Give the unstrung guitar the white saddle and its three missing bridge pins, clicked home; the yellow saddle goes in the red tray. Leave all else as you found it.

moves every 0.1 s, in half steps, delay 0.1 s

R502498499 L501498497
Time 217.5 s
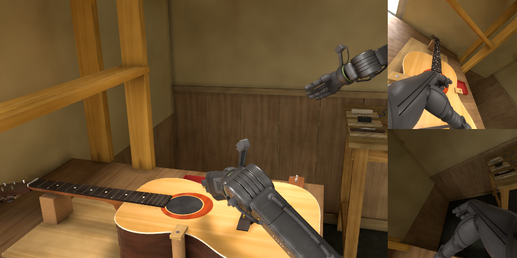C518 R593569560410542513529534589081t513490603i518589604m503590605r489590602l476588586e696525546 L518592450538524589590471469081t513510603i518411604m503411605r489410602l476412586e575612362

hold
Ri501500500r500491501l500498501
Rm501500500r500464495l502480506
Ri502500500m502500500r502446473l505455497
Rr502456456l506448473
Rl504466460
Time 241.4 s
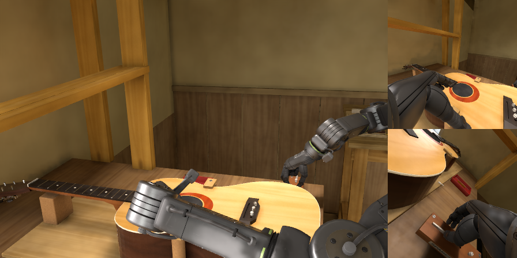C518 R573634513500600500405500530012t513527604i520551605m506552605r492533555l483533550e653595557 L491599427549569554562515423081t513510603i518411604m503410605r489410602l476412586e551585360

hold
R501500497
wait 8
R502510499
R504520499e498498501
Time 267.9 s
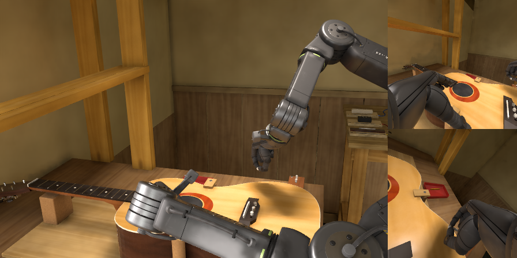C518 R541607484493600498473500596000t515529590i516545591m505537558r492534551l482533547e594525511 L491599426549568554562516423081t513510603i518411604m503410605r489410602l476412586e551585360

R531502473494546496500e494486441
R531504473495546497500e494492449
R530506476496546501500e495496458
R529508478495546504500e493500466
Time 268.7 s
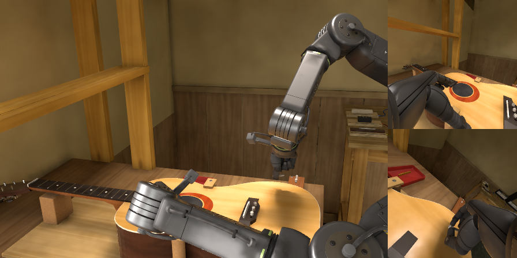C518 R551609475490599497529506595000t514529590i516545591m505537558r492535551l482533547e593521495 L491599426549568554562516423081t513510603i518411604m503410605r489410602l476412586e551585360

R518514486499546509500
R517516488499546509500
R515516489501544508500
R512516492501544510500
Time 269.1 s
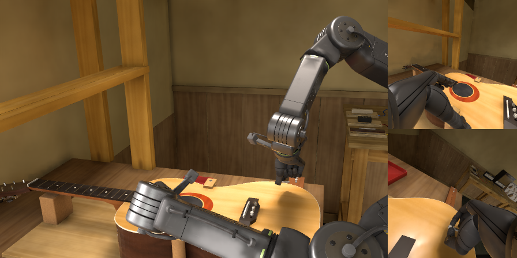C518 R554612472484599500554509583000t514529590i516545591m505537558r492535551l482533547e592523493 L491599426549568554562516423081t513510603i518411604m503410605r489410602l476412586e551585360

R510516493501546510500e487522500
R511514494501546508500e489522506
R509514495501546508500e489524504
R508514498502544508500e490522501
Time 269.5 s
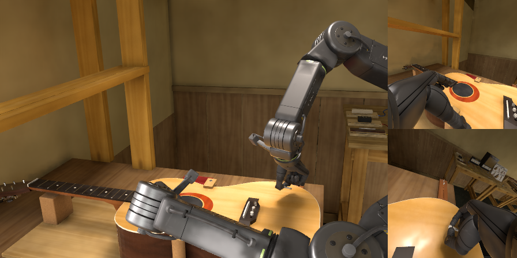C518 R555615471479598505572512568000t514529590i516545591m505537558r492535551l482533547e590525492 L491599426549568554562516423081t513510603i518411604m503410605r489410602l476412586e551585360

R505512496505544509500e490522501
R505512496505546509500e490522501
R505512496505546509500e490522503
R504510499504546507500e490520503
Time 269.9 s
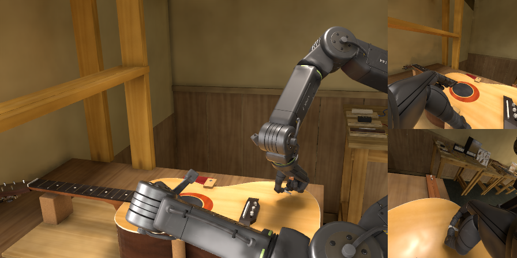C518 R555617470477596513587515546000t514529590i516545591m505537558r492535551l482533547e588529493 L491599426549568554562516423081t513510603i518411604m503410605r489410602l476412586e551585360

R504508499504544507500e491520505
R502510499504536505500e493520504
R502512499504526505500e493520504
R503512501503516503500e492518502
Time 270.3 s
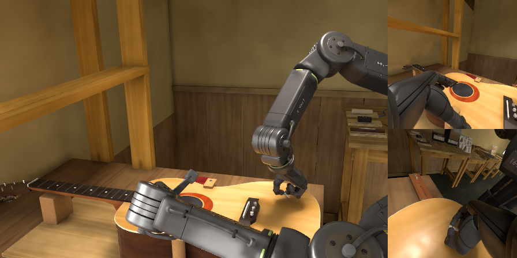C518 R555619470477595523597518518000t514529590i516545591m505537558r492535551l482533547e587532493 L491599426549568554562516423081t513510603i518411604m503410605r489410602l476412586e551585360

R503508501t501503499i500498500e495514504
hold
hold
hold
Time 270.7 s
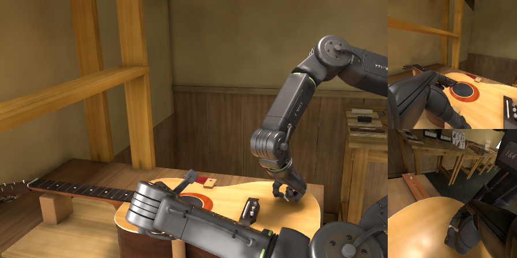C518 R555621470478594526597519512000t514529590i516545592m505537558r492535551l482533547e586534494 L491599426549568554562516423081t513510603i518411604m503410605r489410602l476412586e551585360

Rt501502499
Rt500501500i500499500
Rt500499500i500501500
Rt500498500i500502500
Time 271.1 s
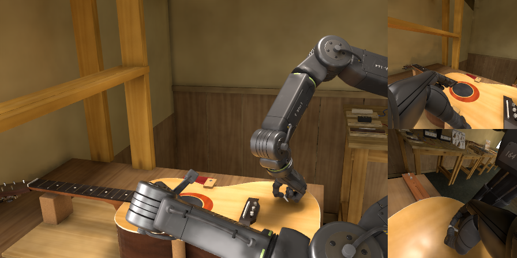C518 R555621470478594526597519512000t515529590i516545592m505536558r492535551l482533547e586534494 L491599426549568554562516423081t513510603i518411604m503410605r489410602l476412586e551585360

Rt500498500i500503500
Rt500497500i500503500
Rt500495500i499508500m500500501r500500501l500500501
Rt500496500i498510500m500500503r500500502
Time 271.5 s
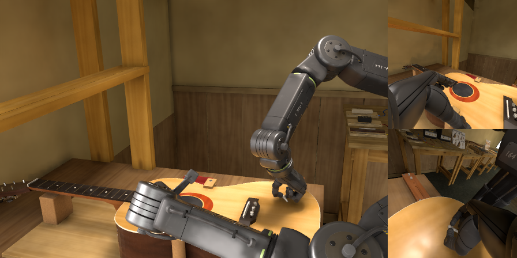C518 R555621470478594526597519512003t514527590i516547592m505536558r492535551l482533547e586534494 L491599426549568554562516423081t513510603i518411604m503410605r489410602l476412586e551585360

Rt500499500i498509499
Ri498507500m500500503r500500502l500500501
Rl500500501
Ri499503501r500500502l500500501
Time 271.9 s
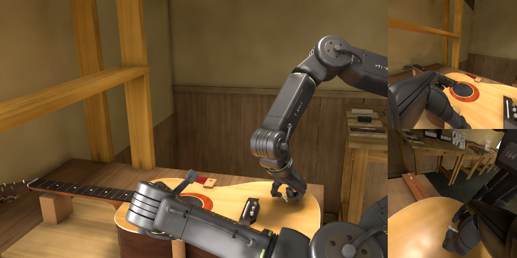C518 R555621470478594526597519512010t514524590i514556590m505536561r492535553l482533548e586534494 L491599426549568554562516423081t513510603i518411604m503410605r489410602l476412586e551585360

Rm500500501l500500501
R504490501l500500501e503494495
R504480501500496500500i499501502r500499501e506484492
R505478503497482499500i500499501e507478489
R503482503494468496500i500497500l501500501e506482492
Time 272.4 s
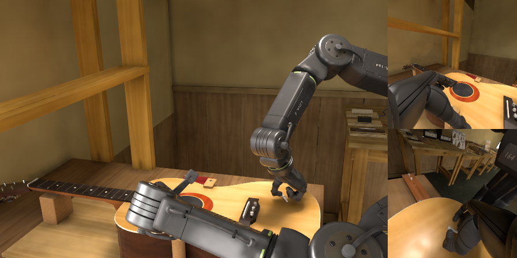C518 R556620470478594526597519512011t514524590i514559592m505536562r492535555l482533549e587532494 L490599426549568554562515423081t513510603i518411604m503410605r489410602l476412586e551585360

R503488503494458494500i500497499e504488494
R503490503494454494500e503492497
R503492503496454493500e503492497
R503492503496454493500i500499500e503492497
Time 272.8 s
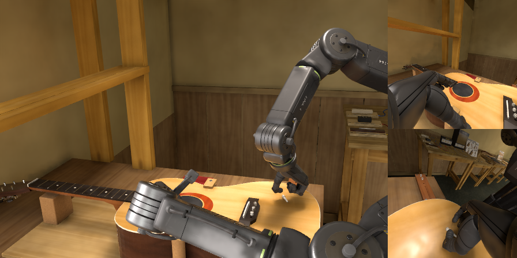C518 R556617470476596518593517533009t514524590i514556591m505536562r492534555l482533550e588529493 L491599426549568554562516423081t513510603i518411604m503410605r489410602l476412586e551585360

R501492504496454493500e503492497
R503492503498452492500
R503492503498452492500
R503492501498454492500
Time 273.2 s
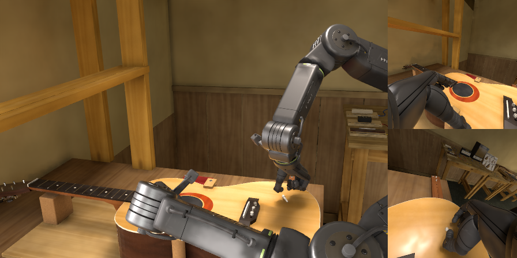C518 R555616470477597509582515555009t514524590i514555591m505536562r492534555l482533550e589527493 L491599426549568554562516423081t513510603i518411604m503410605r489410602l476412586e551585360

R501492502498454492500
R501492502499454490500
R501492502501454489500
R503492501501454491500
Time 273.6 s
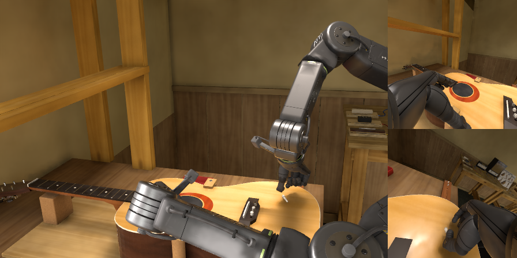C518 R555615470481598501561511578009t514524590i514555592m505536562r492534555l482533550e590525494 L491599426549568554562516423081t513510603i518411604m503410605r489410602l476412586e551585360

R503494501501454491500
R503494501501452491500
R501494502502454493500
R500494500502454493500
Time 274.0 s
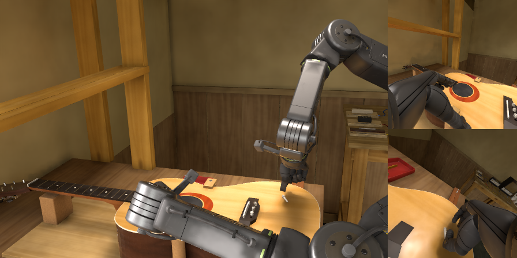C518 R555614470486599497540508591009t514524590i514555591m505536562r492534555l482533550e591524494 L491599426549568554562516423081t513510603i518411604m503410605r489410602l476412586e551585360

R500494500502454493500
R501494497504452492500e499502511
R501496497505452496500
R503500497506454498500e497508518
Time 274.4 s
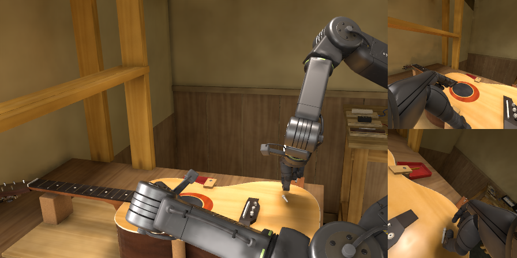C518 R555613470493600496510505599009t514524590i514555591m505536562r492534555l482533550e592523496 L491599426549568554562516423081t513510603i518411604m503410605r489410602l476412586e551585360

R501502497505454503500e497512524
R501502497504454505500e498514532
R504502499503454510500e499514536
R504502501501454510500e500514540
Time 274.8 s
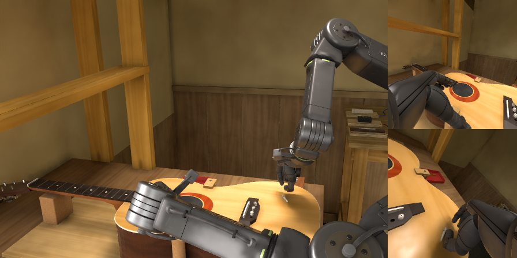C518 R555613469494600497481502598009t514524590i514555592m505536562r492534555l482533550e591524499 L491599426549568554562516423081t513510603i518411604m503410605r489410602l476412586e551585360

R504502501497454511500
R504504501495454512500e513490527
R504504501494454513500
R504502501492456513500
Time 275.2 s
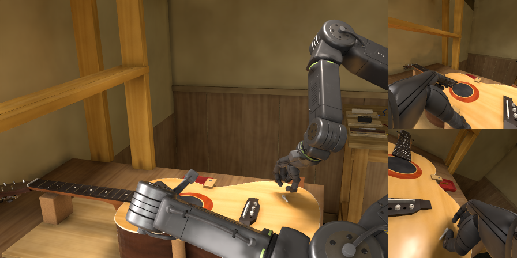C518 R555614469488599494454500589009t514524590i514555591m505536562r492534555l482533550e592525506 L491599426549568554562516423081t513510603i518411604m503410605r489410602l476412586e551585360

R503502503491456511500
R504502505489456512500
R504502505489454510500e517518566
R505502503489454510500e517542587
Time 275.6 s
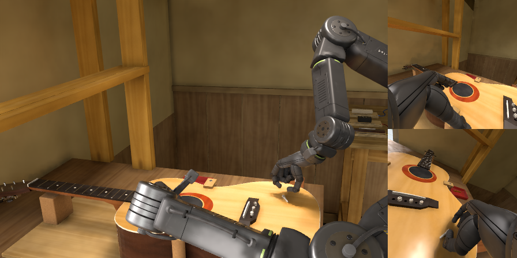C518 R555615469484598485432500573009t514524590i514555592m505536562r492534555l482533550e596523512 L491599426549568554562516423081t513510603i518411604m503410605r489410602l476412586e551585360

R503504503488454508500e521552592
R503504503488456508500
R501502504488456508500
R503502503485454507500
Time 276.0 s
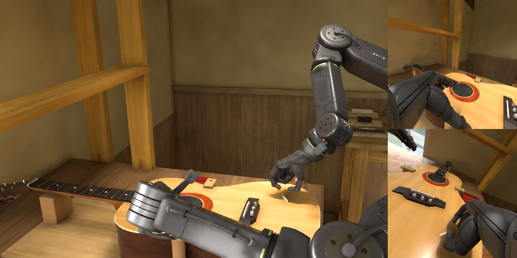C518 R555615469485595474414500551009t514524590i514555592m505536562r492534555l482533550e599530526 L491599427549568554562515423081t513510603i518411604m503410605r489410602l476412586e551585360

R501502504485454505500e540540573
R501500504485454505500e544556578
R500500506485454505500e547562575
R500502506484456503500e543558562
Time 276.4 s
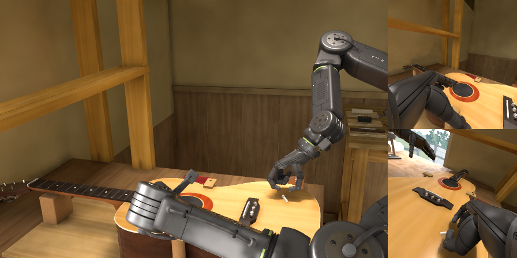C518 R555616468490593464404500529009t514524590i514555591m505536562r492534555l482533550e606536538 L491599426549568554562516423081t513510603i518411604m503410605r489410602l476412586e551585360

R499502504485456500500e539546550
R499502503485454500500e530530534
R499502503485454500500e514508512
R498502501483456499500
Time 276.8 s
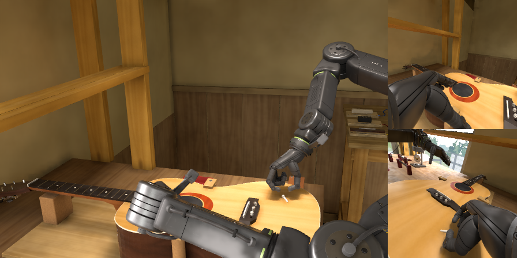C518 R555616469502589455400501498009t514524590i514555591m505536562r492534555l482533550e613544547 L491599427549568554562515423081t513510603i518411604m503410605r489410602l476412586e551585360

R498502501485462499500
R498500501489470499500
R499500503494482500500
hold
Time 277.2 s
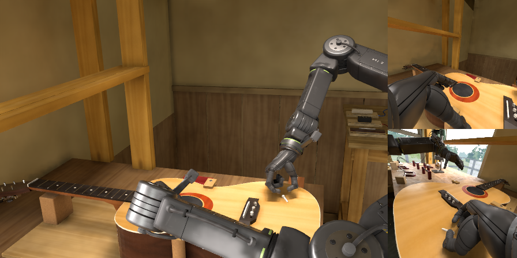C518 R555617469514585449404500473009t514524590i514555591m505536562r492534555l482533550e611537544 L491599427549569554562515423081t513510603i518411604m503410605r489410602l476412586e551585360

hold
hold
hold
hold
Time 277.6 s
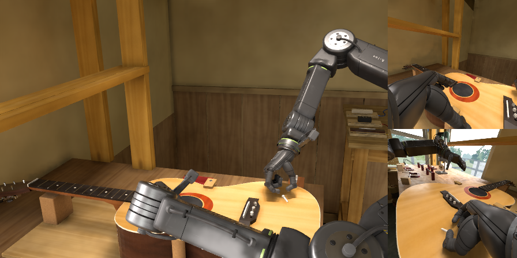C518 R555617469516584448405500470009t514524590i514555591m505536562r492534555l482533550e610534541 L491599426549568554562516423081t513510603i518411604m503410605r489410602l476412586e551585360

hold
hold
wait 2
R504510499500504500500
R506518500500508500500
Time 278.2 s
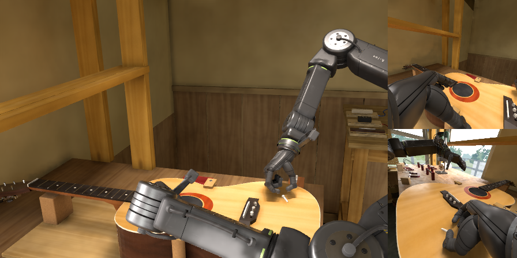C518 R555617469516584448405500470009t514524590i514555591m505536562r492534555l482533550e610534541 L491599426549568554562516423081t513510603i518411604m503410605r489410602l476412586e551585360

R505524503500512500500
R506520504500512500500
R504516505
R505510503498506501500
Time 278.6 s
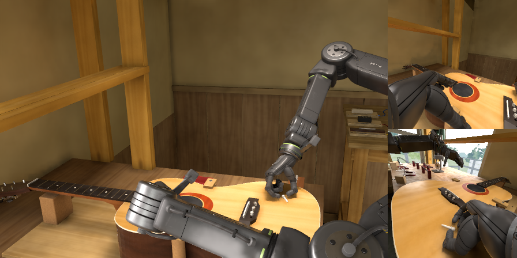C518 R555620469513584448403500476009t514524590i514555591m505536562r492534555l482533550e612544547 L491599426549568554562515423081t513510603i518411604m503410605r489410602l476412586e551585360

hold
hold
R503502501
Rt500499501
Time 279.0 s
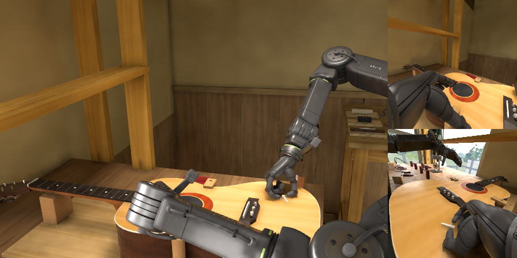C518 R555621469512584447402500478008t515525590i515555591m505536562r492534555l482533550e613547549 L491599426549568554562516423081t513510603i518411604m503410605r489410602l476412586e551585360

hold
Rt500501501i500498501
Rt500504500i501496500
Ri501495500
Ri501495500
Ri500495500
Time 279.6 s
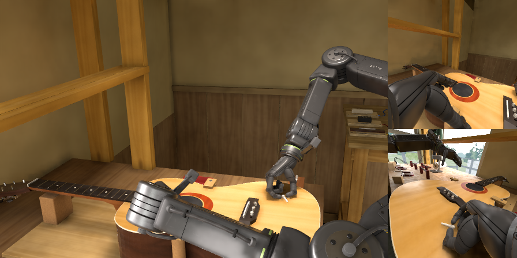C518 R555621469512584447402500478005t515527590i515551591m505536562r492534555l482533550e613547549 L491599426549568554562516423081t513510603i518411604m503410605r489410602l476412586e551585360

Ri500495500
Rt499497500i500495500
Ri500496500
Rt499500500i500499500
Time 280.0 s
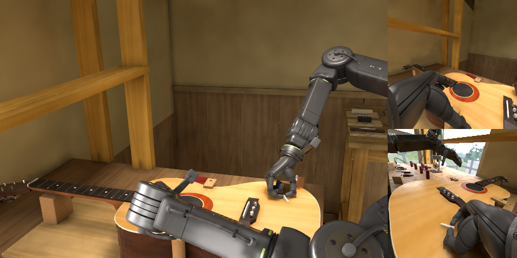C518 R555621469512584447402500478001t515527590i516546592m505536562r492534555l482533550e613548549 L491599426549568554562516423081t513510603i518411604m503410605r489410602l476412586e551585360

Rt500503500i500499499m500500498r500500498l500500499
Rl500500498
Rt500503499m500500497r500500497
Ri500498499l500500498
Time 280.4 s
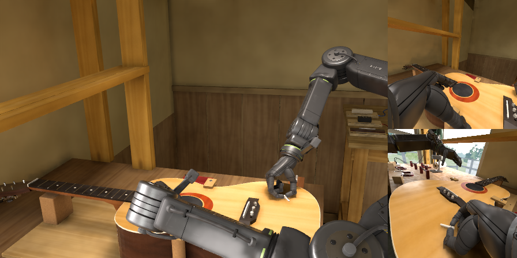C518 R555622469512584447402500478000t515528590i516545591m505536561r492534554l482533549e613548549 L491598426549569554562516423081t513510603i518411604m503410605r489410602l476412586e551585360

R502498499m500500498r500500498l500500498
R502492499m500500498r500501498
R504484499
R504476499t500503500
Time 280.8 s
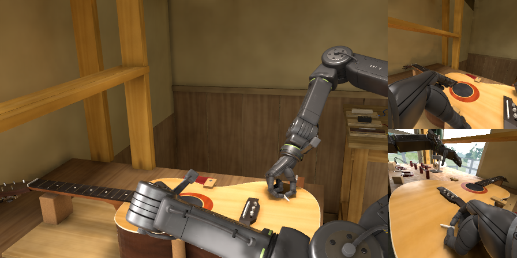C518 R555621469512584447402500478000t515528590i516545591m505536558r492534551l482533547e613547549 L490599426549568554562515423081t513510603i518411604m503410605r489410602l476412586e551585360

R504476499
R502478499
hold
R503494501
